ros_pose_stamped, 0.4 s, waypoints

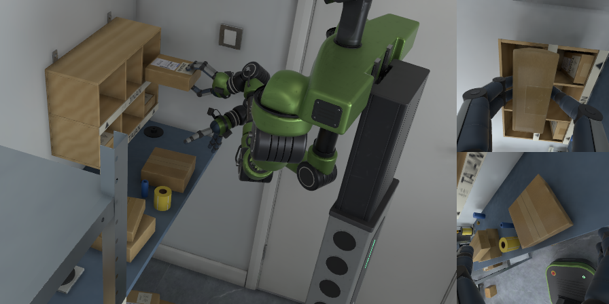R 518 -190 136, 49 46 -74, -9 -82 -57, 126, tips 0 -98 130, 12 98 131, -12 99 131. L 597 -234 373, 98 20 4, 4 0 -100, 44, tips 0 29 144, 12 -31 146, -12 -31 146. Base. Camera -300 1294 1320, 35 -74 -57, -86 -49 11
right_pose: {position: {x: 0.5180, y: -0.1895, z: 0.1358}, orientation: {x: -0.925, y: 0.116, z: -0.232, w: 0.278}}
right_gripper: {position: 0.1261}
right_thumb: {thumb_x: 0.0000, thumb_y: -0.0981, thumb_z: 0.1302}
right_index: {index_x: 0.0115, index_y: 0.0983, index_z: 0.1312}
right_middle: {middle_x: -0.0115, middle_y: 0.0993, middle_z: 0.1306}
left_pose: {position: {x: 0.5973, y: -0.2340, z: 0.3730}, orientation: {x: -0.540, y: 0.435, z: -0.459, w: 0.555}}
left_gripper: {position: 0.0436}
left_thumb: {thumb_x: 0.0000, thumb_y: 0.0295, thumb_z: 0.1441}
left_index: {index_x: 0.0115, index_y: -0.0311, index_z: 0.1462}
left_middle: {middle_x: -0.0115, middle_y: -0.0313, middle_z: 0.1461}
base: {forward: 0.0000, left: 0.0000, turn_left: 0.000}

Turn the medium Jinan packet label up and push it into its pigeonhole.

right_pose: {position: {x: 0.5183, y: -0.1898, z: 0.1359}, orientation: {x: -0.924, y: 0.118, z: -0.232, w: 0.280}}
right_thumb: {thumb_x: 0.0000, thumb_y: -0.0999, thumb_z: 0.1286}
right_index: {index_x: 0.0115, index_y: 0.1002, index_z: 0.1298}
right_middle: {middle_x: -0.0115, middle_y: 0.0997, middle_z: 0.1303}
left_pose: {position: {x: 0.6792, y: -0.2162, z: 0.3716}, orientation: {x: -0.543, y: 0.444, z: -0.451, w: 0.552}}
left_gripper: {position: 0.0288}
left_thumb: {thumb_x: 0.0000, thumb_y: 0.0040, thumb_z: 0.1358}
left_index: {index_x: 0.0115, index_y: -0.0069, index_z: 0.1386}
left_middle: {middle_x: -0.0115, middle_y: -0.0078, middle_z: 0.1394}
base: {forward: -0.0007, left: 0.0001, turn_left: 0.000}
